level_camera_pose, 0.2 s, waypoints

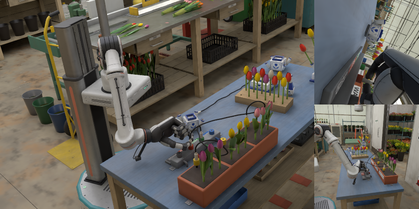R 57 927 1349, 90 28 -34, 37 -8 93, 5, tips 21 48 153, 25 85 156, 9 63 91, -14 60 80, -32 59 73. Base. Camera 997, -5 47 88, 99 11 0
R514732587590528466537492593005t500500500i500500500m500500500r500500500l500500500 B500500500

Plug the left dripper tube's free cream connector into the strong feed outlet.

R514732587590528466537492593012t503495502i499506500m500498510r499498507l502498506
